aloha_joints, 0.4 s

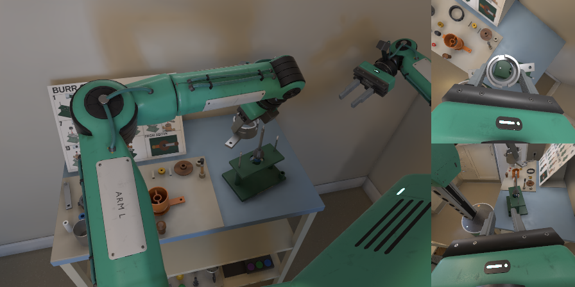R joints 93 47 -84 52 -31 107 -92, 665 -347 303, -31 82 -47, 93 36 1, 36. L joints 115 10 -100 90 91 -92 -74, 616 -15 299, 37 21 -90, 48 -88 0, 71. Torso joints 583. Base. Camera 26 197 841, 69 -15 -71, -18 -98 3
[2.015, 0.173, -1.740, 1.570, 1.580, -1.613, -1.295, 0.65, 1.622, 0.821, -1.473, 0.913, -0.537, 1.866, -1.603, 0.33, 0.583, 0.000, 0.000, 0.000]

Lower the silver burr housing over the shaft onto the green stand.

[1.963, 0.104, -1.697, 1.478, 1.517, -1.473, -1.666, 0.56, 1.623, 0.821, -1.473, 0.915, -0.538, 1.864, -1.602, 0.33, 0.583, 0.000, 0.000, 0.000]
